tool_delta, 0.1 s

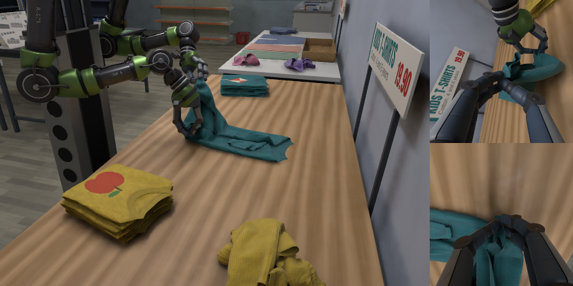R -86 441 966, 4 100 -2, -98 4 18, 0, tips 0 -11 146, 12 6 147, -12 5 148. L -48 305 1122, 39 29 -87, -48 88 8, 0, tips 0 2 144, 12 -4 147, -12 -3 146. Base. Camera 504, 0 45 89, 100 0 0

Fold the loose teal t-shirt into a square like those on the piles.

R503507464503501502500t500536477i500473484m500470482 L500500500t500472480i500528483m500525485 B500500500
